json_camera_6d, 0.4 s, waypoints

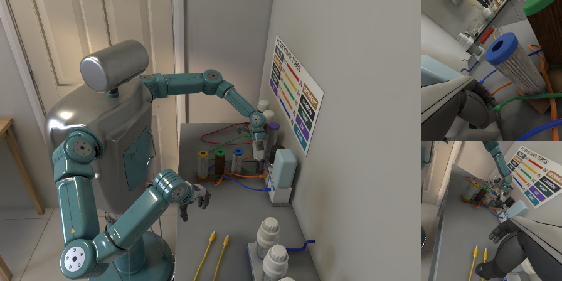R -55 226 960, -3 82 58, 65 -42 64, 58, tips 15 10 124, 21 83 125, 4 83 125. L 210 129 1350, 6 81 58, -6 -58 81, 8, tips 14 -35 123, 20 -58 124, 5 -58 125. Base. Camera 928, 3 -81 -58
{"right": {"position": [-0.055, 0.226, 0.960], "rotation": [-0.761, -0.395, 0.515, 0.648, -0.420, 0.636], "gripper": 0.058, "thumb": [0.015, 0.010, 0.124], "index": [0.021, 0.083, 0.125], "middle": [0.004, 0.083, 0.125]}, "left": {"position": [0.210, 0.129, 1.350], "rotation": [-0.997, 0.082, -0.012, -0.057, -0.580, 0.812], "gripper": 0.008, "thumb": [0.014, -0.035, 0.123], "index": [0.020, -0.058, 0.124], "middle": [0.005, -0.058, 0.125]}, "base": [0.000, 0.000, 0.000]}

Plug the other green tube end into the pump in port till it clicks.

{"right": {"position": [-0.055, 0.226, 0.960], "rotation": [-0.761, -0.395, 0.515, 0.648, -0.420, 0.636], "gripper": 0.059, "thumb": [0.014, 0.010, 0.124], "index": [0.021, 0.083, 0.125], "middle": [0.003, 0.084, 0.125]}, "left": {"position": [0.216, 0.127, 1.350], "rotation": [-0.997, 0.081, -0.005, -0.051, -0.580, 0.813], "gripper": 0.000, "thumb": [0.020, -0.071, 0.105], "index": [0.020, -0.034, 0.112], "middle": [0.005, -0.047, 0.119]}, "base": [0.000, 0.000, -0.001]}
